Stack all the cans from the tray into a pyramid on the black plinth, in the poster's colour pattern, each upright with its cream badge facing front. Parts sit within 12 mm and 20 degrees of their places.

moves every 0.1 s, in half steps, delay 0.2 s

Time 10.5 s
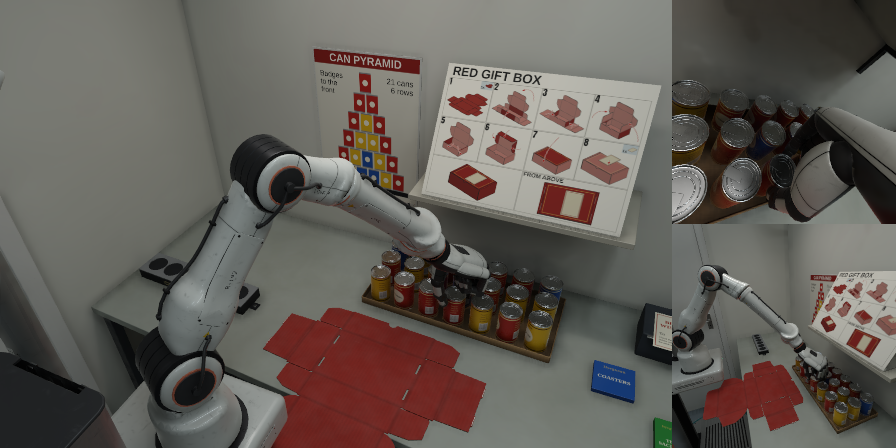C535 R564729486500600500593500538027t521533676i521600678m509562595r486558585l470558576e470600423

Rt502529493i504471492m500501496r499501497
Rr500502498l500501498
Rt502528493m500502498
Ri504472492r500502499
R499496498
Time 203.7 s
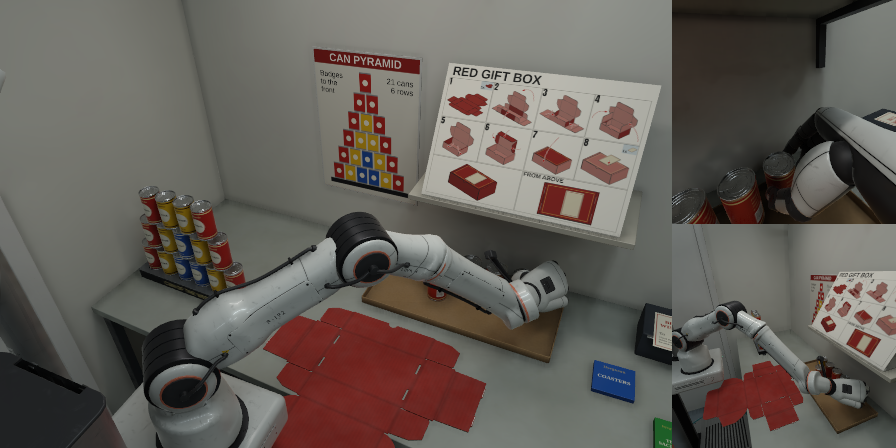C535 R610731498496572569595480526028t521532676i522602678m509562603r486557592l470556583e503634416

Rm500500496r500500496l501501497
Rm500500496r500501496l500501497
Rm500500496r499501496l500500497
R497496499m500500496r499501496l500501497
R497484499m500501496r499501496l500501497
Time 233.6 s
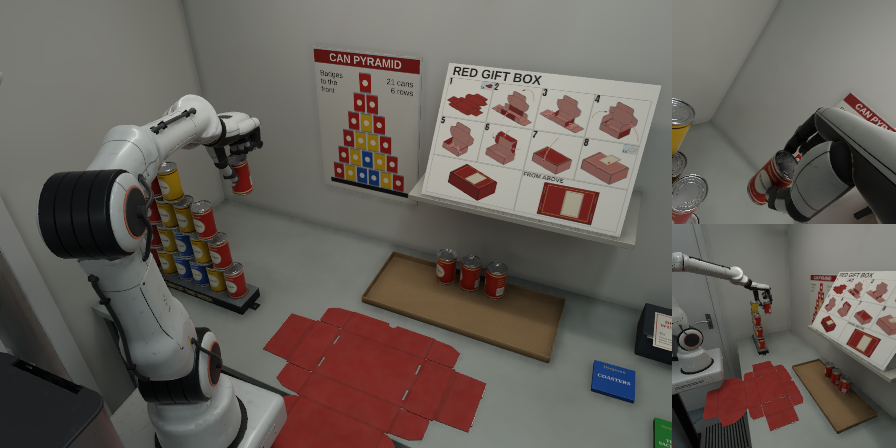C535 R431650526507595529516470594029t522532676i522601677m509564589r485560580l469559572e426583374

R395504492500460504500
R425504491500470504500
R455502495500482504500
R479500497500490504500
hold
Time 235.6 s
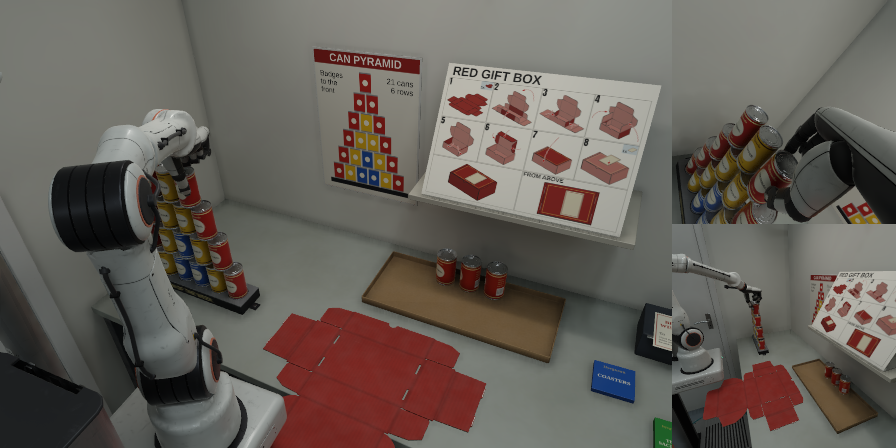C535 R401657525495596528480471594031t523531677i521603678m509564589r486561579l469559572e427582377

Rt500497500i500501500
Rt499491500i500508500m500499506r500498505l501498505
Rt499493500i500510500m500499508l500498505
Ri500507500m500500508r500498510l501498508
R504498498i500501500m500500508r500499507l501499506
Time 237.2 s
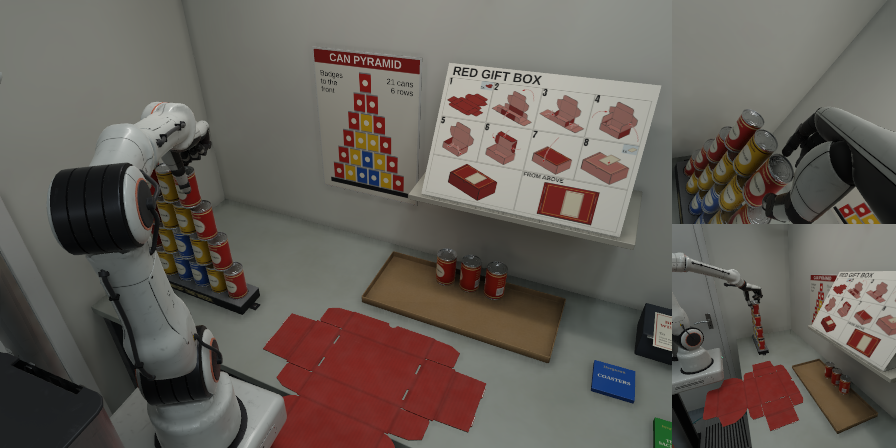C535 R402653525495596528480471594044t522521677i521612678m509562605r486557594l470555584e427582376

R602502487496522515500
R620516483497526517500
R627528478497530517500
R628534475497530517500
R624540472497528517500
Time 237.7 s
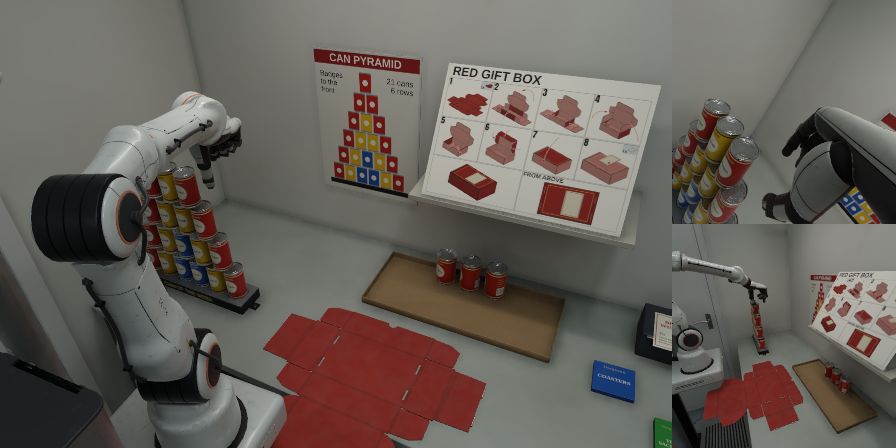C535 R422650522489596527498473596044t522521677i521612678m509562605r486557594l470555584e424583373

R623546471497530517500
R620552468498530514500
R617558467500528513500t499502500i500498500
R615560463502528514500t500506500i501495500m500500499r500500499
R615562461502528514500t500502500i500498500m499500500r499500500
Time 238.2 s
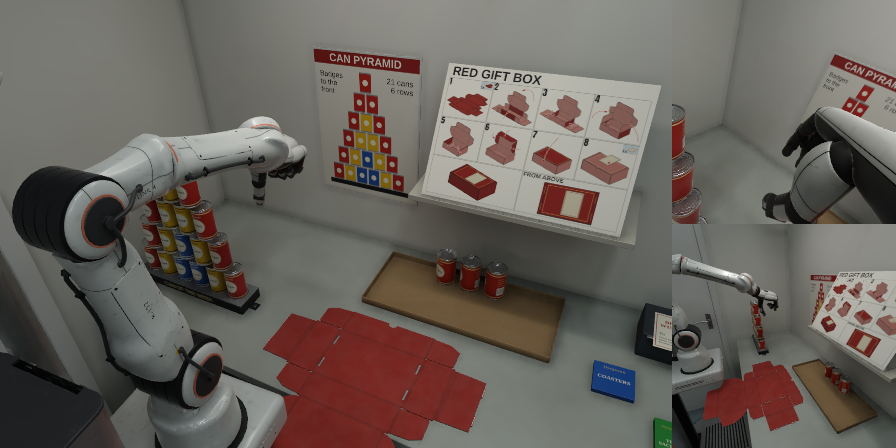C535 R452659516480594529525476594044t522521677i521612678m509562605r486557594l470555584e418582376

R611562459503526512500m500500501r499500500
R610560457503526512500m500500501r500500501
R609560455504528514500r501500500
R608560458506526513500
R610560461505526511500
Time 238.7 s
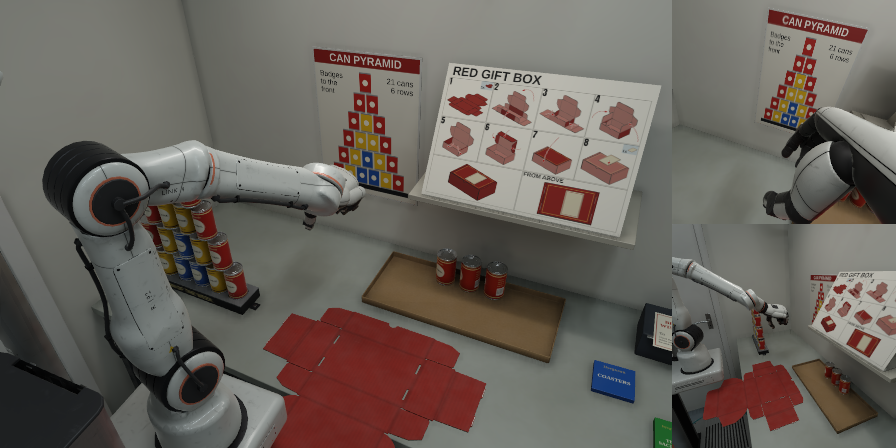C535 R485676506474588539553480583040t522524677i521609678m509562606r485557594l470555584e423581388

R612558465505526511500
R614558470507524510500
R615556477507524510500
R618556484506522508500
R617552489507522506500
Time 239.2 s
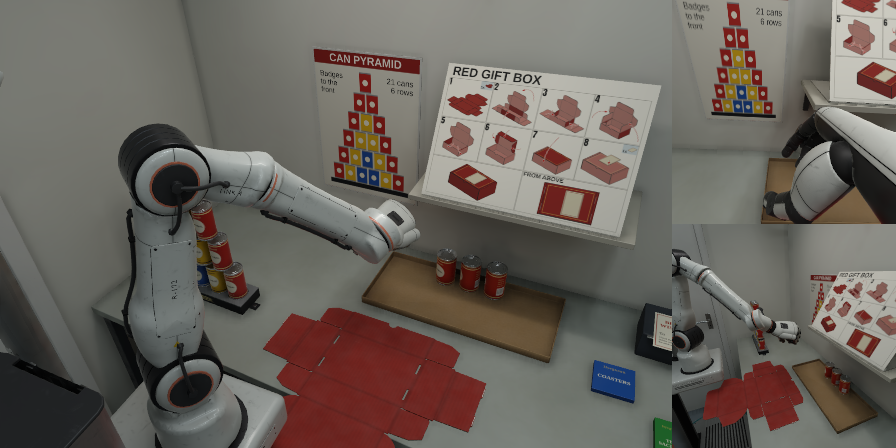C535 R513689497473583549570482569040t522524677i521609678m509562606r486557594l470555584e442583400

R617550496507522506500
R616548503507520506500
R617548509506518504500
R617546513505516502500
R613542520504514500500
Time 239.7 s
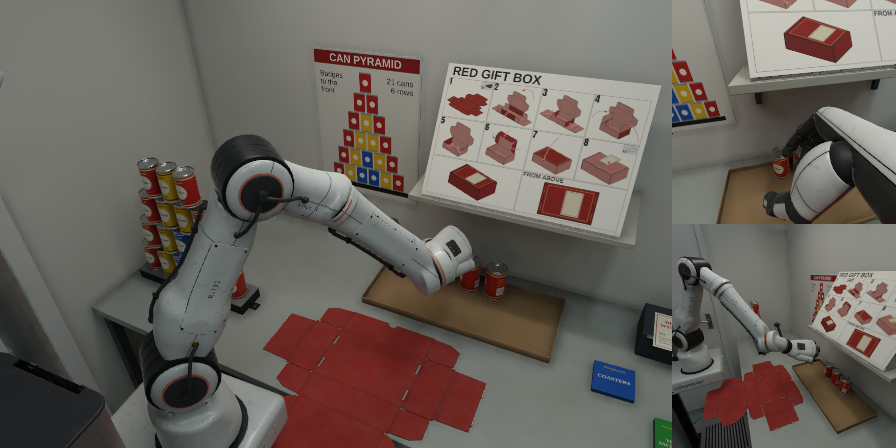C535 R548704495475576560584486552041t522524677i521609678m509562606r486557594l470555584e469594408

R609540524504512500500
R600534528
R591530528501506497500
R577522528501506497500
R563518526
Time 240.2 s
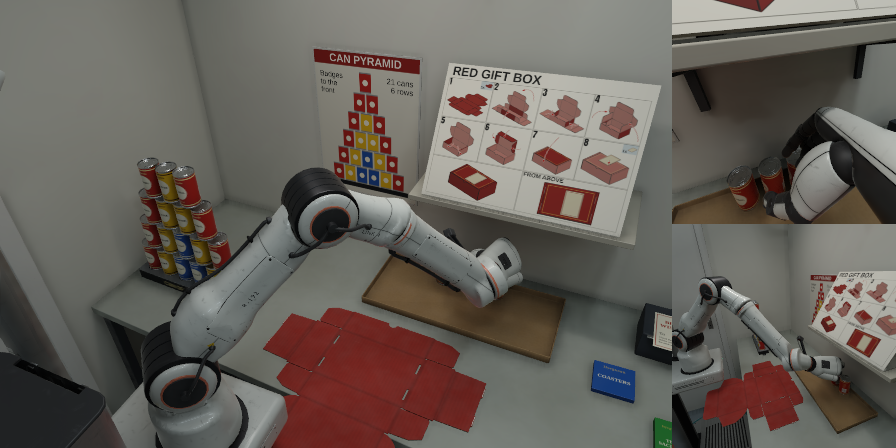C535 R579716500478573565589487545041t522524677i521609678m509562606r486557594l470555584e490613414

R541512521
R522506514
R508500507
hold
hold
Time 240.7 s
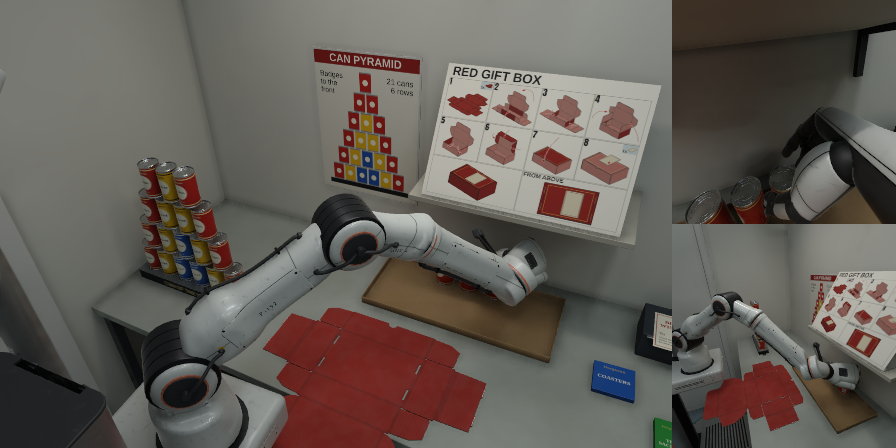C535 R594720506479572566589487543041t522524677i521609678m509562606r486557594l470555584e499626417

R498498501
R498500501
R501510502
R502522504499500498500
R501528502
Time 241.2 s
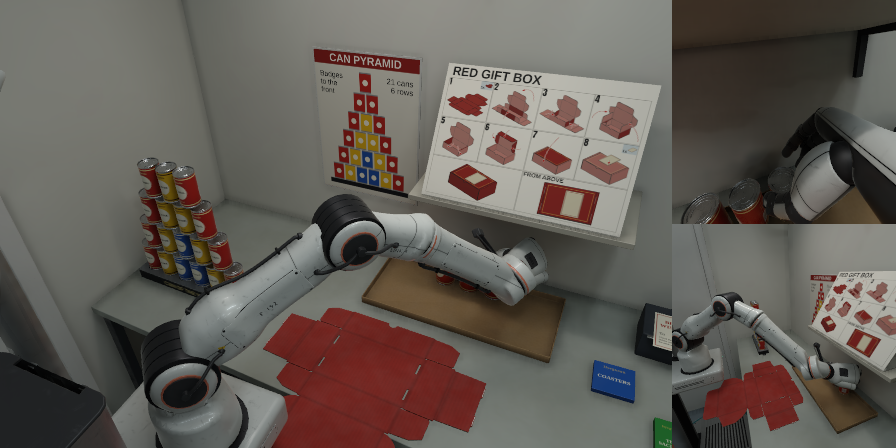C535 R595721506480573566590486542041t522524677i521609678m509562606r486557594l470555584e499626417

R497528499t500504500i500498500
R497528499t500509500i500492500
R497528499t500506500i500493500
R497518499t500508499i501493499m500500498r500500499l500500499
Rt501518496i502483497m500500495r500500496l501501497
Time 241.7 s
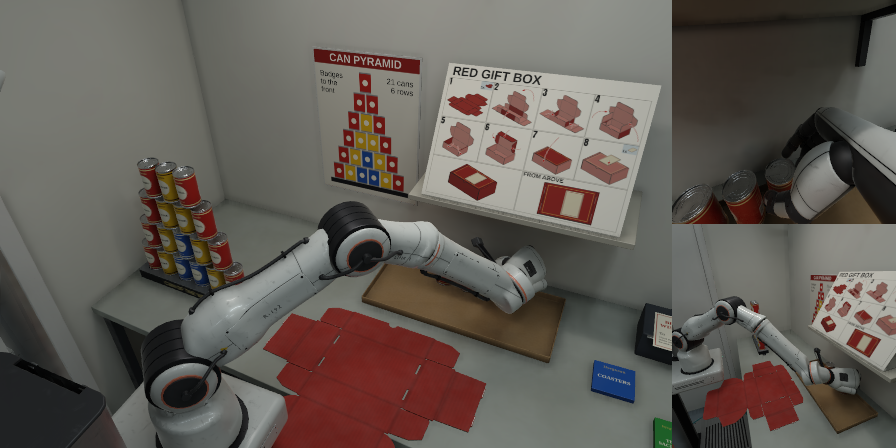C535 R595728507481573566589486542035t522527677i521607678m509562606r486557594l470555584e501631418

Rt502530492i503472493l501501496
Rt502531492i503470492m500500495r500500496l501501496
Rt502531492i503470492m500500496r500500496l501501496
Ri504470492m500500496r500500496
Rm500500496r499501496l500501497
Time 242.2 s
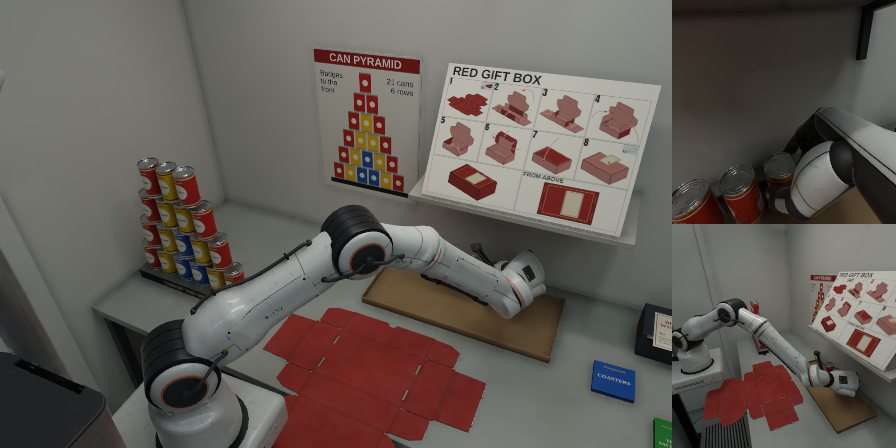C535 R595731507481573566589485542027t522533676i521601677m509562600r486557590l470556580e502632419

Rm500500496r499501496l500501497
Rm500500496r500501496l500501497
Rm500500496r500501496l500501497
R496496500
R494496501m500501497r499502498l500501498
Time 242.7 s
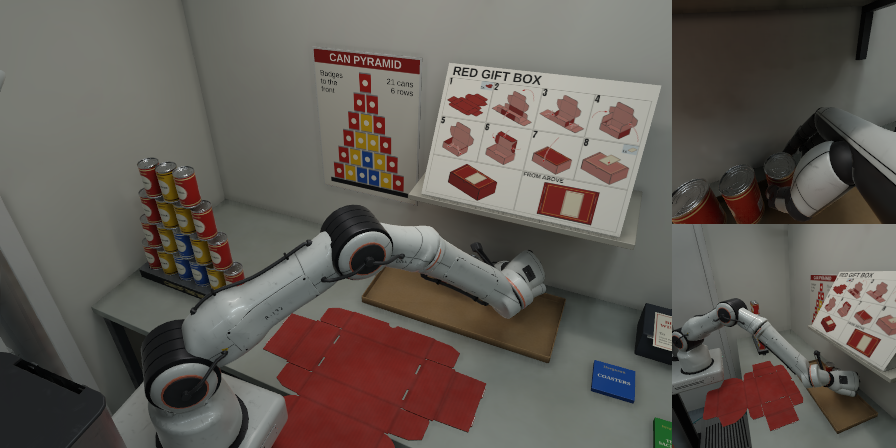C535 R595731507481573566589486542027t522533676i521601677m509562594r486558583l470558575e501632419

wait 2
Rm500501499r500502499
hold
R497490499
R496476497
R491454486
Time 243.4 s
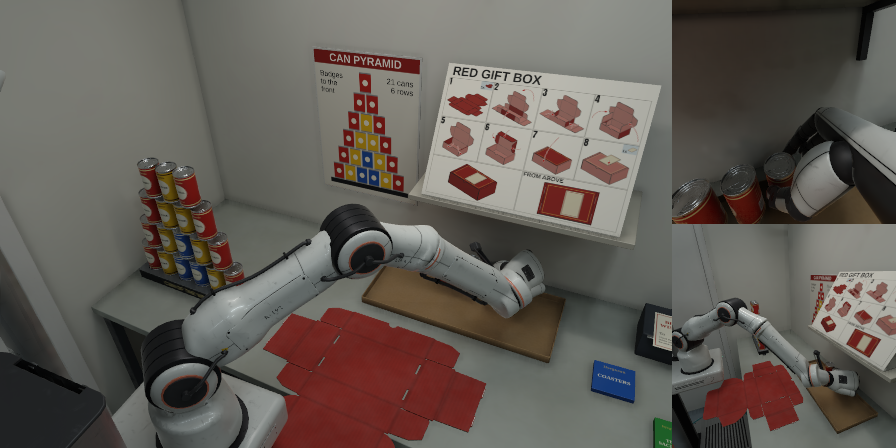C535 R595731507481573566589485542028t521533676i521601677m509564589r486560580l469559572e501632419

R479434466
R466426443
R452430426t505531492
R436438424
R422436433
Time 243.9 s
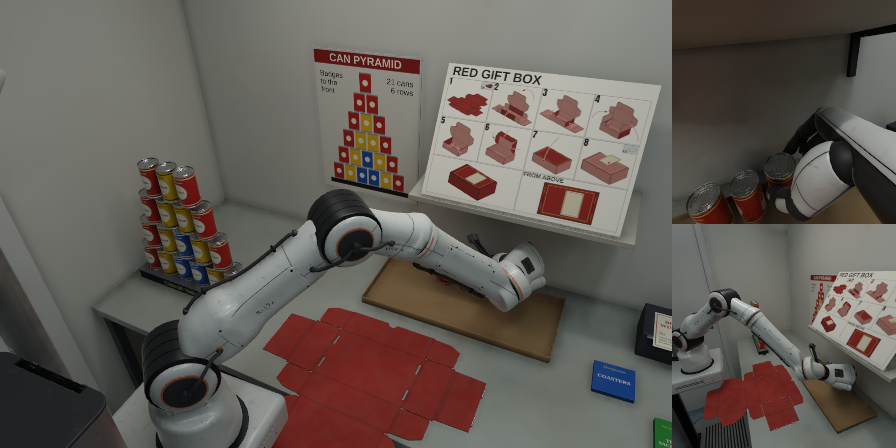C535 R591719500482573566590485541028t520533676i522601677m509564589r486561579l469559572e496620414

R410434445
R404434457
R400432470499492503500
R394428481499486503500
R391426494499478503500
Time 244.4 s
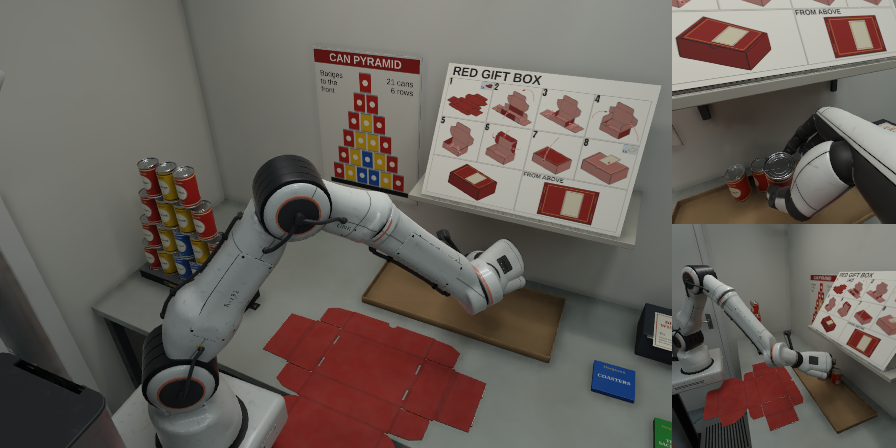C535 R570702483483573566590484541028t521533676i521601677m509564589r486561579l469559572e477598404

R392426506501472502500
R396426518501468502500
R396426529500462504500
R395426534500458504500
R397430535499456503500
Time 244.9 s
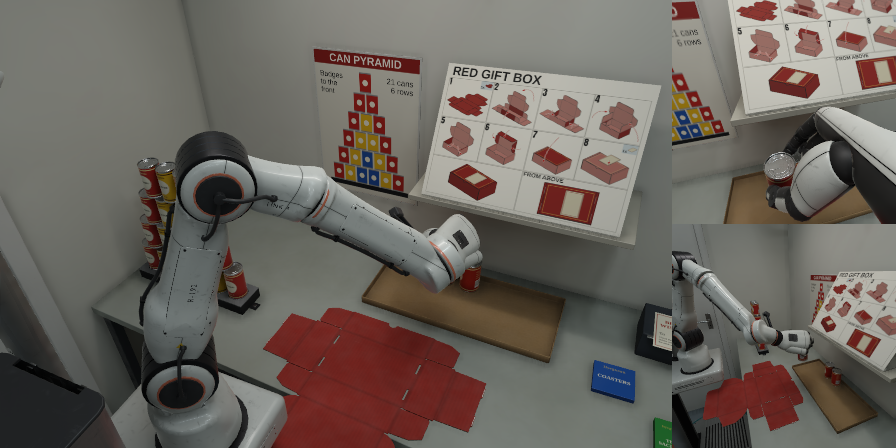C535 R541683483473573562582484555028t522533676i521601677m509564589r486561579l469559572e454586399

R396430538501454502500
R396432538502454504500
R393434540502454504500
R393434541502452504500
R392436542502450504500
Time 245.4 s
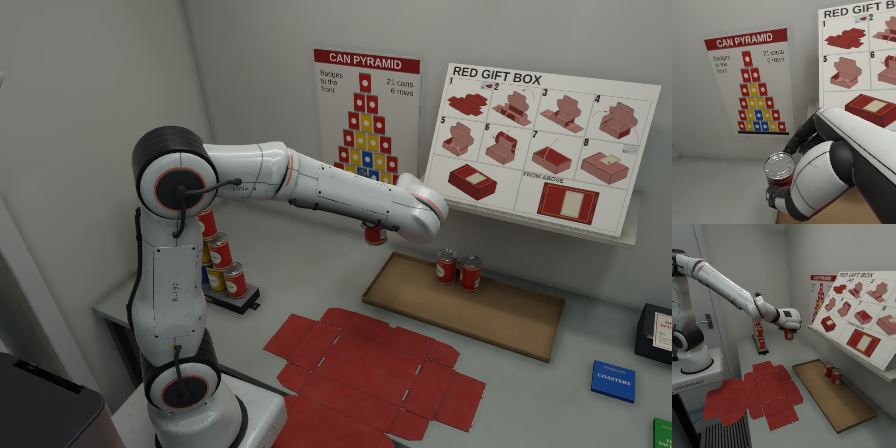C535 R512665492451574547555485582028t522533676i521601677m509564589r486561579l469559572e442583398

R390438543501452502500
R388440544501452502500
R386440545500452504500
R386444545500452504500
R386446545502454504500
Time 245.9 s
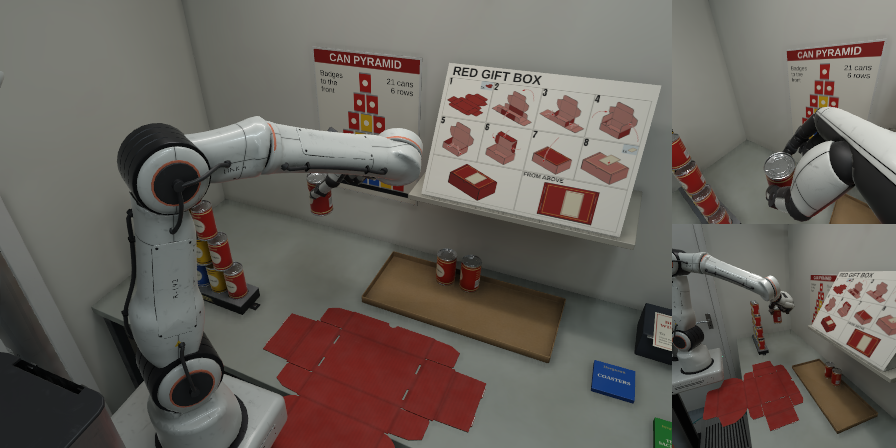C535 R482649502436574521516485598028t522533676i522601677m509564589r486561579l469559572e439582400

R384448546502456504500
R383450547502458504500
R380452546501460502500
R376456547501462502500
R375460545502466504500
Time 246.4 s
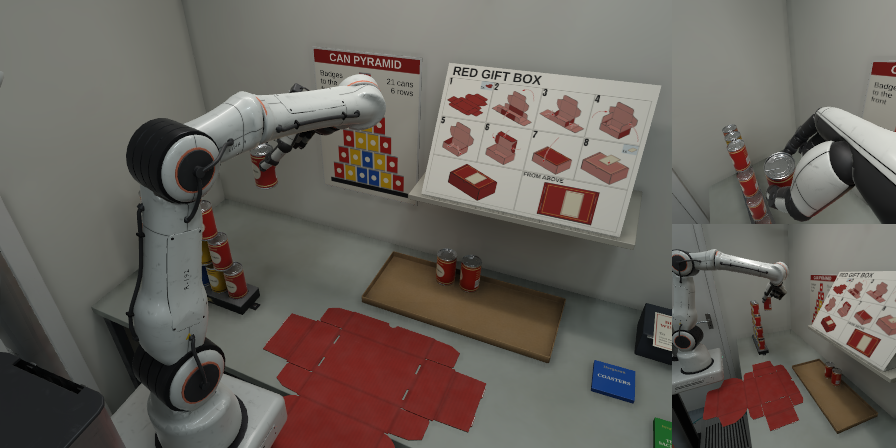C535 R450636513433574493474486596028t522533676i521601677m509564589r486561579l469559572e441584408

R375464545502468504500
R375472545502476504500
R373480545502484504500
R374486542502490504500
R376492541
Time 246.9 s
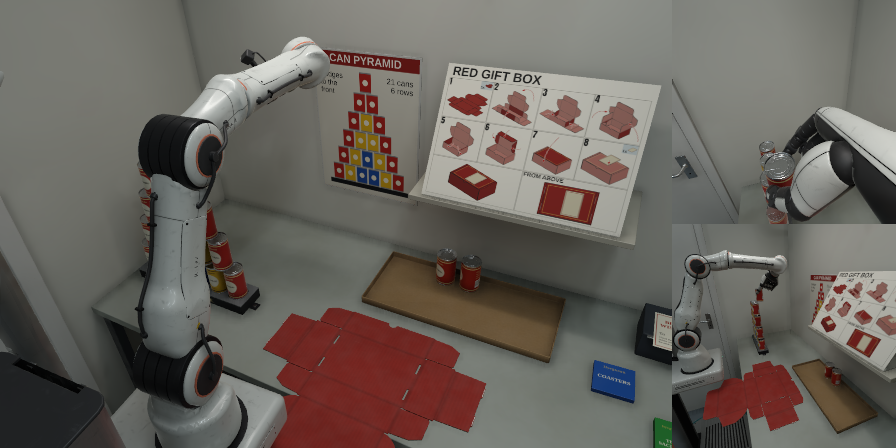C535 R418626524438574472446486583028t522533676i521601677m509564589r486561579l469559572e439588422

R385496539
R406500531
R434502520
R465506510
R487504502
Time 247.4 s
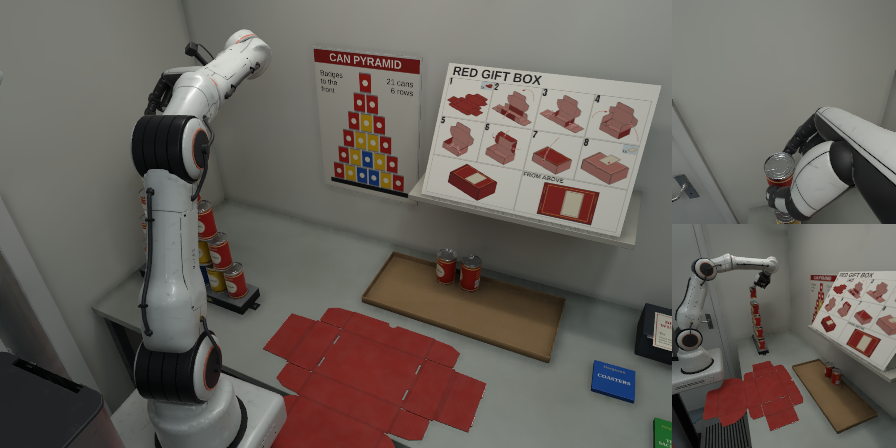C535 R387625535440573468441486580028t522533676i521601677m509564589r486561579l469559572e432590430

hold
R501498497
hold
hold
hold
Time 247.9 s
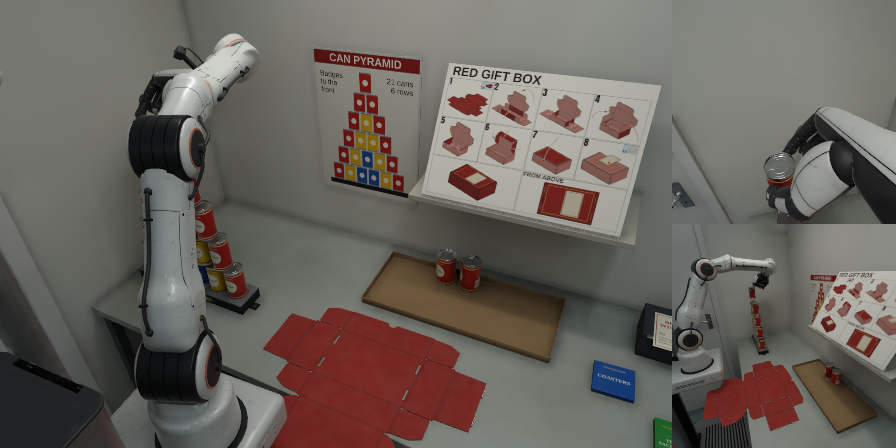C535 R382627537439573469442485580028t522533676i521601677m509564589r486561579l469559572e431590430

hold
R504496494
R506496493
hold
hold
hold
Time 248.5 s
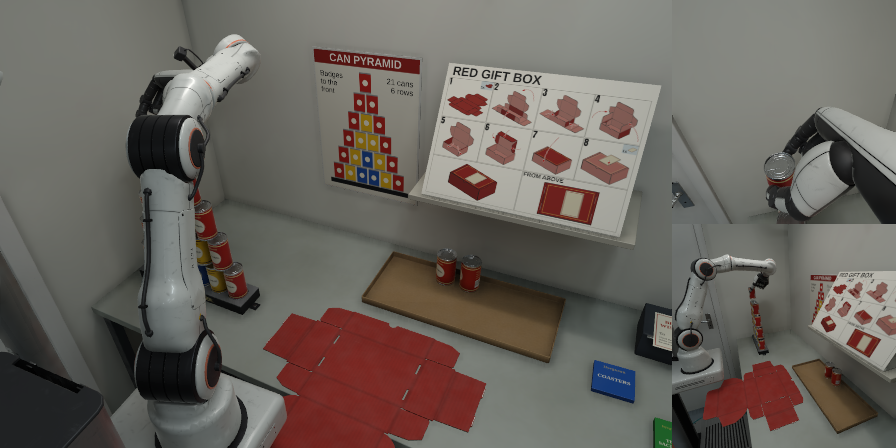C535 R382627536438573469442485580028t522533676i521601677m509564589r486561579l469559572e431590430

R501506497498500496500
R502514499497500495500
R500520500
R501518497
R502514495
R502508495500500500500t503524494i502477495
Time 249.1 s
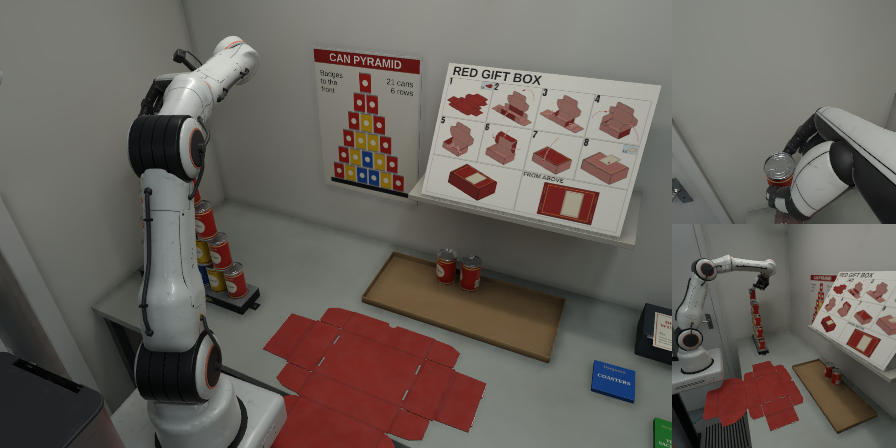C535 R382630537440574468442487580028t522533676i521601677m509564589r486561579l469559572e431591431

R501504497t501508499i501492499
R501502497t500499500i501500500
Rt500499500i501501500
Rt500499500i500502500
Rt500498500i500502500
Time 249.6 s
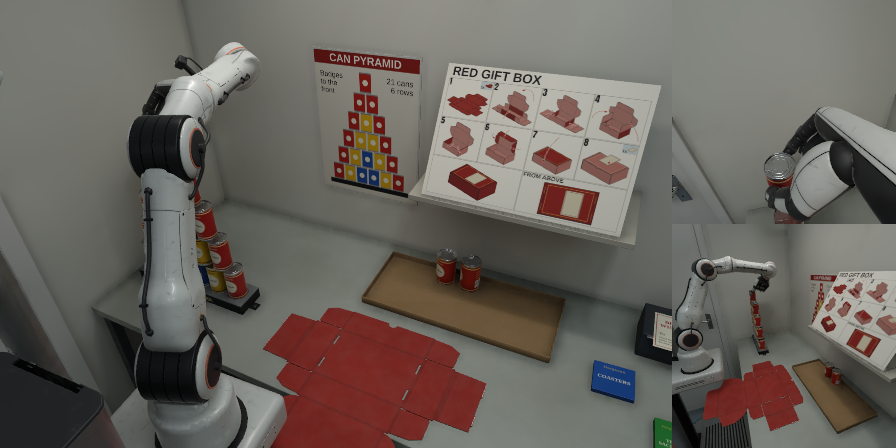C535 R382633537440574468442487580030t522532677i521602678m509564589r486561579l469559572e431591431

Rt500493500i500506500m500499503r500499502l500499502
Rt500491500i500507500m500499508
Rt500494500i500504500m500497510r500497508l501497507
R501494497t500498500m500499510r500498506l501498505
R503482496m500500508l502497505
R503468496r500500503l501499506
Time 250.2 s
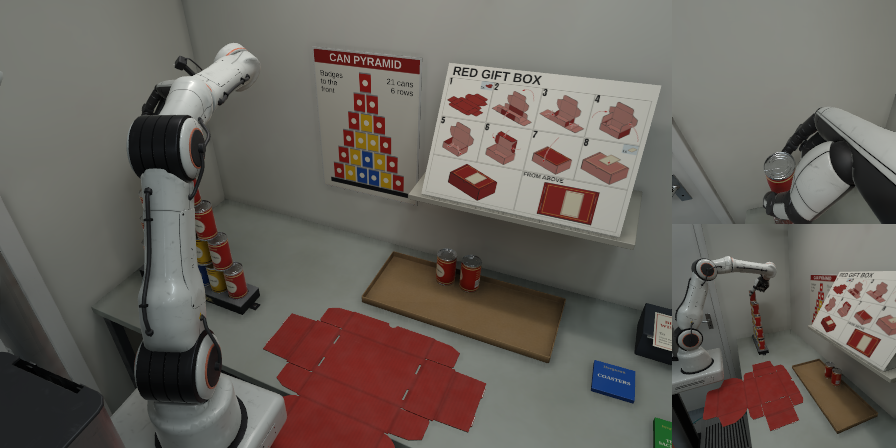C535 R382633537440574468442488580042t522523677i522610678m509562596r486559583l469558575e431591431

R506452495m500500503
R514446493r500500503
R543454488m500500501r500500503
R573472481r500500503l500500501
R601492475
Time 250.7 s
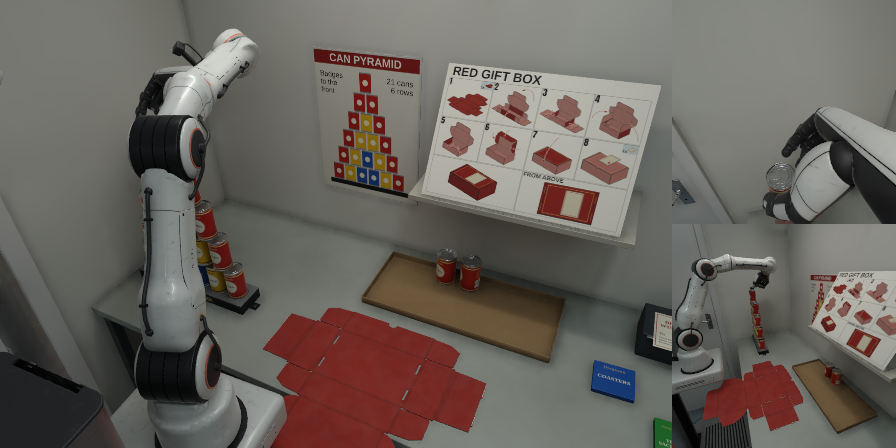C535 R383624537440574468442488581041t522523677i522610678m509561605r486558590l470555584e431591431

R618510469498504501500r500499502
R628526466498514501500
R626534463500522500500
R623544460500530500500
R617552458500536500500
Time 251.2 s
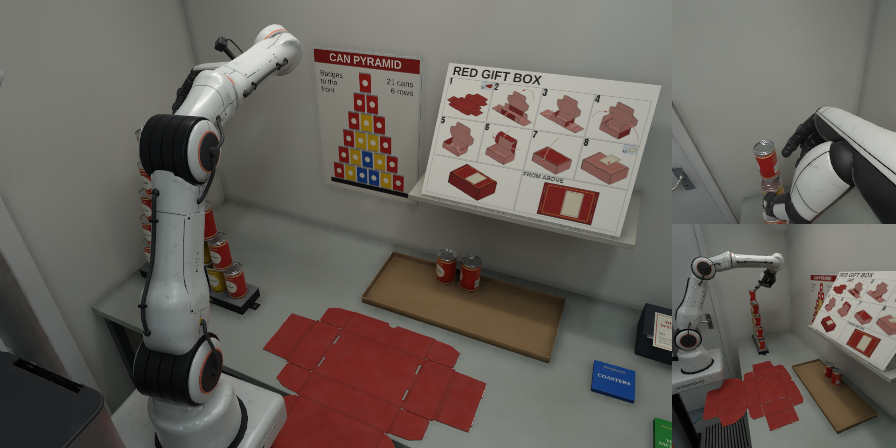C535 R407623532439574471445487583041t522523677i522610678m509562605r486557593l470555585e438589426

R614558460499540498500
R613562458499542498500
R612562456499546498500
R610562457499548498500
R607562456499550498500
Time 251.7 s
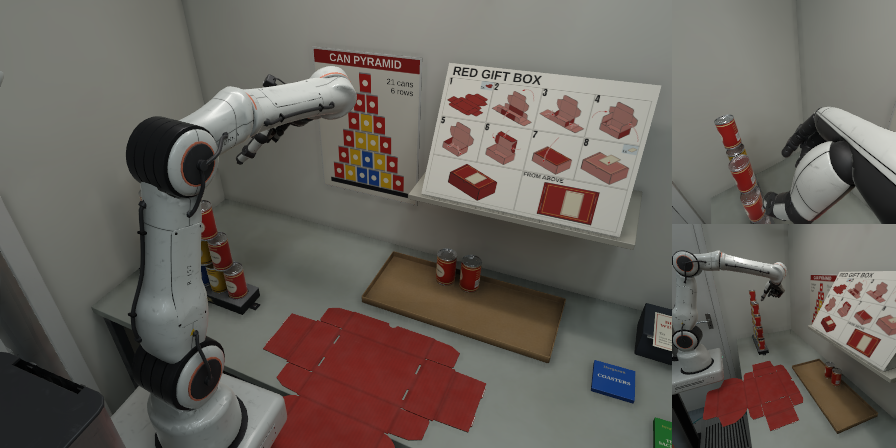C535 R439636523432573493475486596041t522523677i522610678m509562605r486557594l470555585e439584410

R607564456498552496500
R607566454500554496500
R603564456500552496500
R600564455499552498500
R603566456499554498500
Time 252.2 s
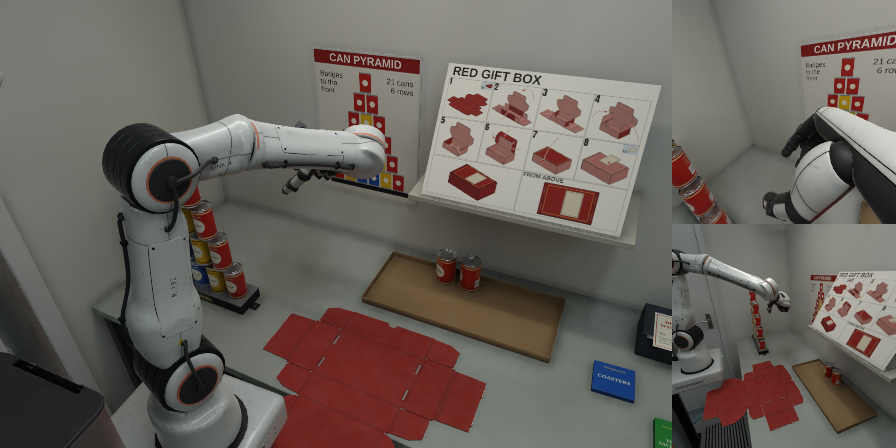C535 R472655513437572528526486595041t522523677i522610678m509562605r486557594l470555585e435582399

R603568456498554496500
R599566456498550496500
R599568456498550496500
R599568458498548496500
R599570462498546496500
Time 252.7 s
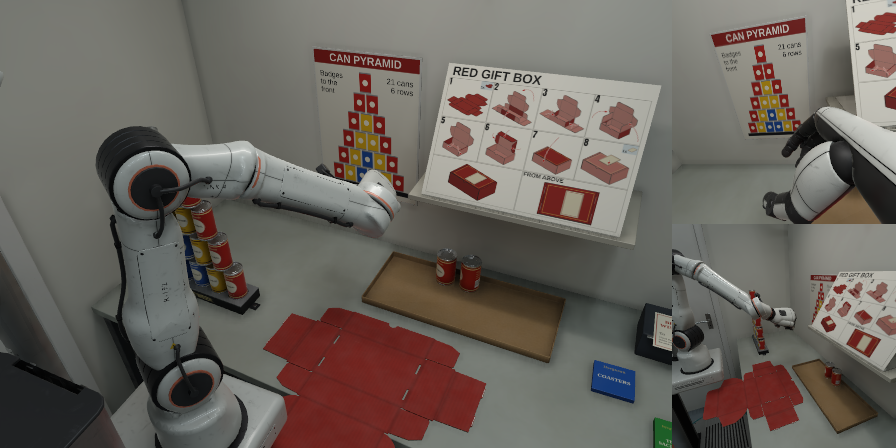C535 R501672503456572554567486573041t522523677i522610678m509562605r486557594l470555585e434581396

R602570467498542496500
R602570478498536496500
R607568487498532496500
R607566498498524496500
R607564507499516498500
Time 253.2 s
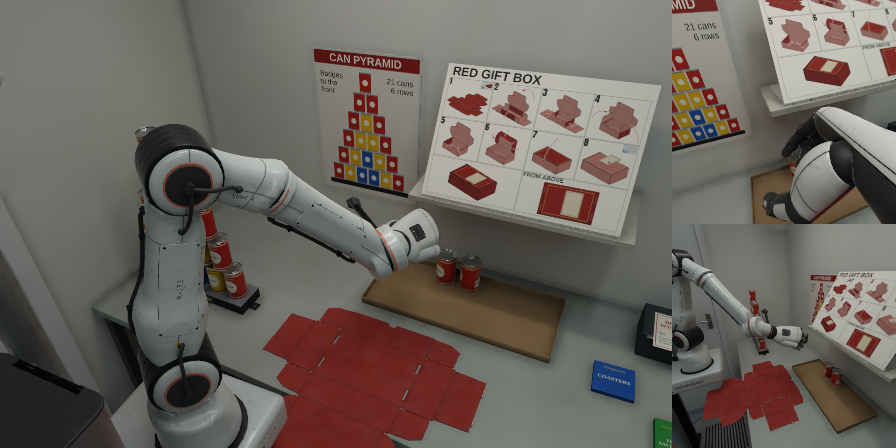C535 R530690495480572567589485543041t522523677i522610678m509562605r486557594l470555585e446584401

R606560519499510498500
R601556527
R598554538
R591554548
R576550557
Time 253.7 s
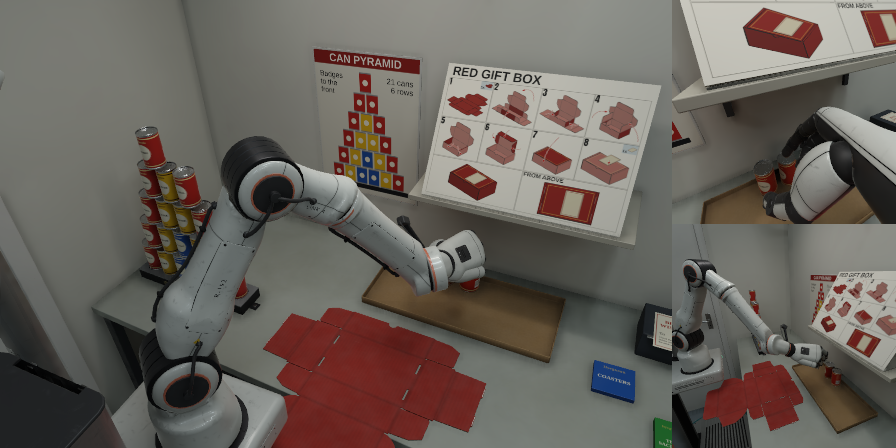C535 R559706499487572568593485533041t522523677i522610678m509562605r486557594l470555585e471596411

R559544560
R538532548
R519518531
R507506514
hold
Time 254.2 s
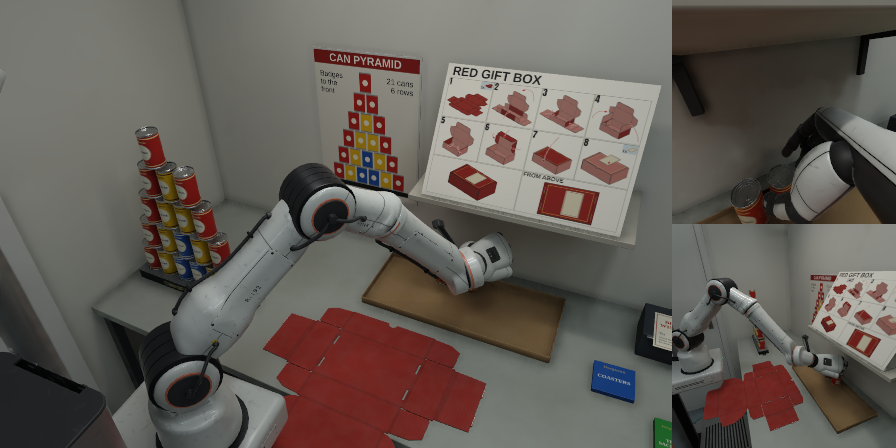C535 R578720513487572568593485533041t522523677i522610678m509562605r486557594l470555585e488613421

R498498501
hold
hold
hold
R496498500
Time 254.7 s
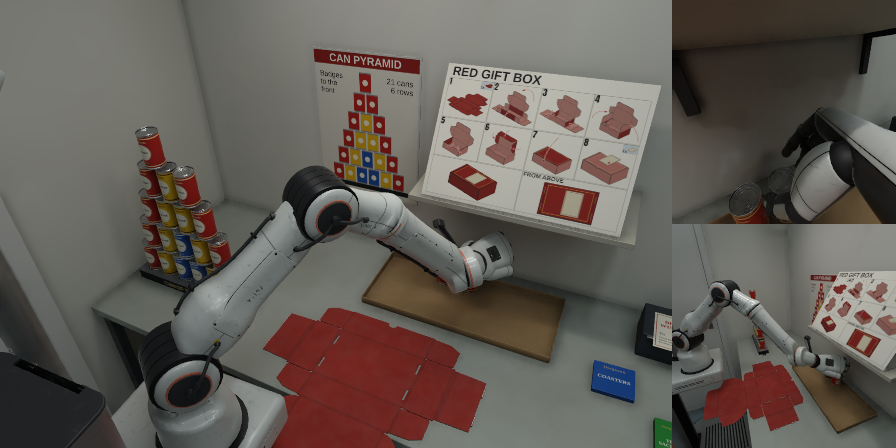C535 R580720515489572568594484531041t522523677i522610678m509562605r486557594l470555585e488615422

R494498501
hold
hold
hold
R504512498500496500500
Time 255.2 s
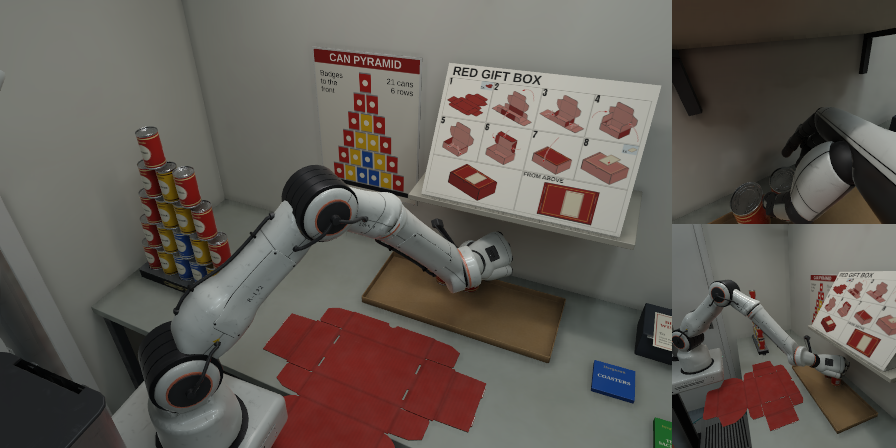C535 R579721515489572568594484531041t522523677i522610678m509562605r486557594l470555585e488614422

R508524498499492498500
R505532497
R499528498t500504500i500498500
R496530497t500510500i500492500
R497526499t500512500i500489500
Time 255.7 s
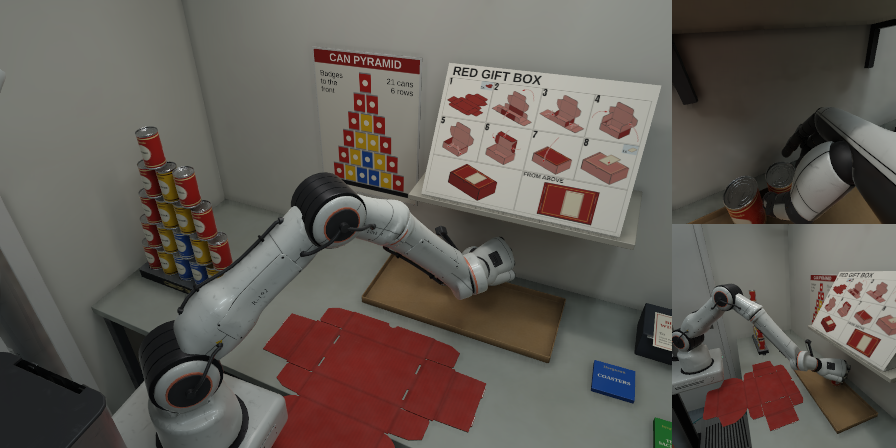C535 R580726515487573567592484535041t522523677i522610678m509562605r486557594l470555585e491618423

R497516499t500504500i500497500
Rt500510498i501490498m500500497r500501497l501501497
Rt501522495i503478495m500499495r500500496l501501496
Rt502530492i504470492r500500496
Rm500500495r500500496l501501496
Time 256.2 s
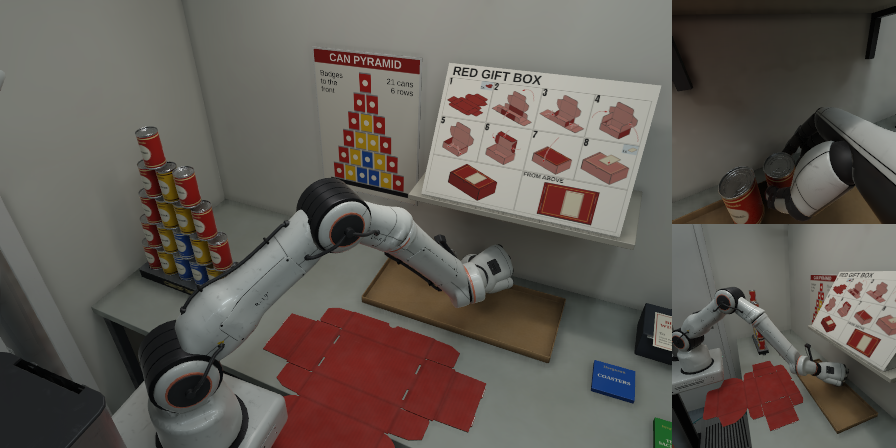C535 R580731515488573568592484535028t522533676i522603678m509562604r486557592l470556583e493622424

Rt502531491i503469491m500500495r500500496
Rr499500496l501501497
Rm500500496r499501496l500501497
Rm500500496r500501496l500500497
R497484499m500500496r500501496l500501497
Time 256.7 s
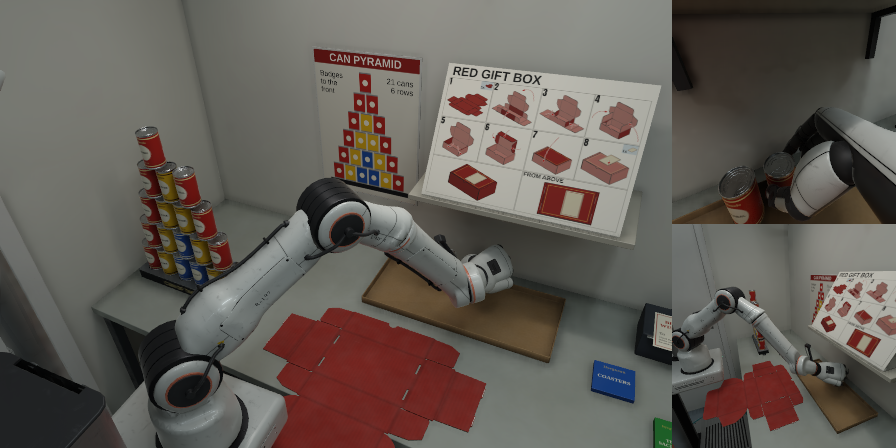C535 R580731515487573568592484535026t522534676i521602677m509561596r486557586l470557578e493622424

R496468495m500501497r500501497l500501497
R487442477
R475428456m500502498r499502498l500501498
R459432437
R443444425
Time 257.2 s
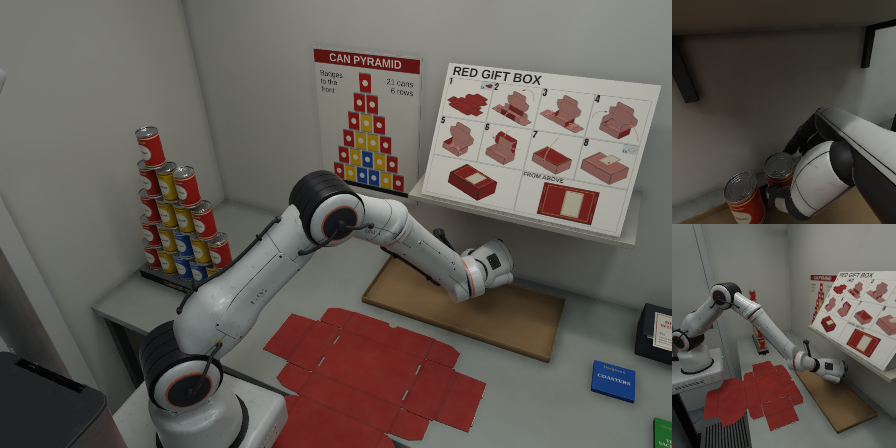C535 R579723512488573568592483534027t522534676i521602677m509562591r486558581l469559573e490617422

R425448425501494502500m500501499r500502499
R412446431501490502500
R402442442499484503500
R399438455499480503500
R396434472499476503500
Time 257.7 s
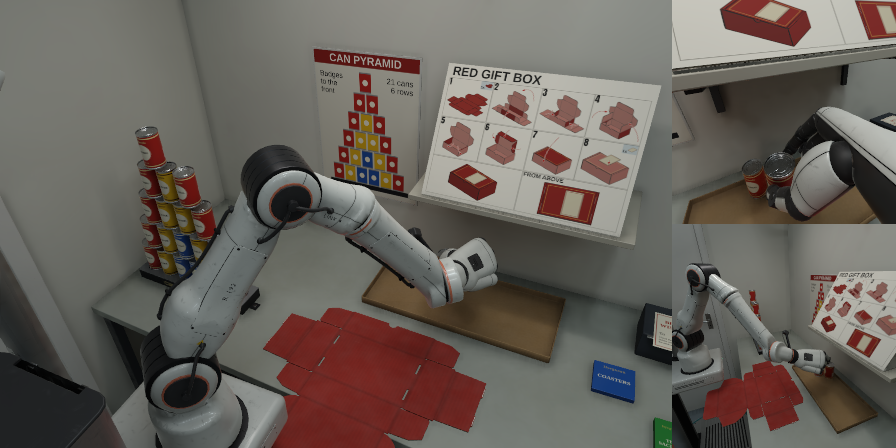C535 R560708493487573567591482537028t522534676i521602677m509564589r486561579l469559572e475598410

R395432488500472504500
R398428508502470504500
R400426523501466502500
R403426534499464503500
R404426541499464503500
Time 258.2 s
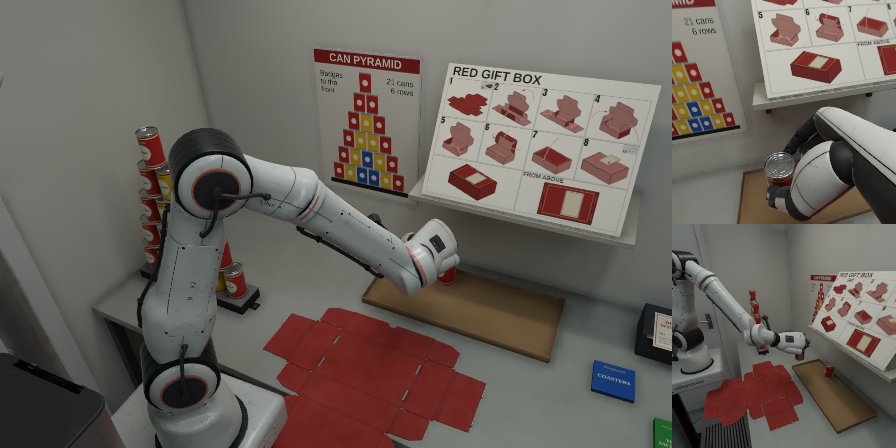C535 R534692489475573564583483553028t522534676i521602677m509564589r486561579l469559572e454586401

R405426543502466504500
R403426543502466504500
R402428542501464502500
R402428542501464502500
R402430540502466504500
